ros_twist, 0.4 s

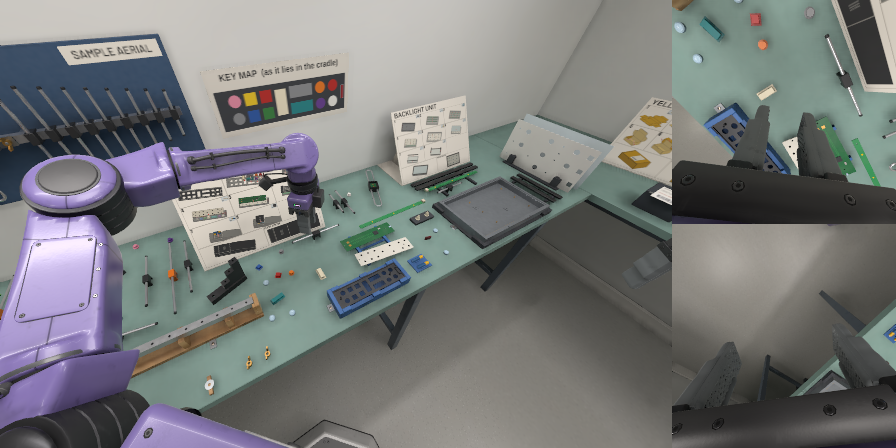R 461 -450 1164, 0 0 -100, 0 100 0, 94. L 559 208 1039, 0 0 -100, 100 1 0, 31. Base. Head 14 46. Camera 128 20 1515, 68 17 -72, 25 -97 0

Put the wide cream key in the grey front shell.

right_twist: {linear: {x: 0.000, y: 0.000, z: 0.000}, angular: {x: 0.00, y: 0.00, z: 0.00}}
right_gripper: {position: 0.094}
left_twist: {linear: {x: -0.039, y: -0.061, z: -0.162}, angular: {x: 0.00, y: 0.00, z: 1.12}}
left_gripper: {position: 0.044}
cmd_vel: {linear: {x: 0.000, y: 0.000}, angular: {z: 0.000}}
head: {pan: 0.00, tilt: 0.00}
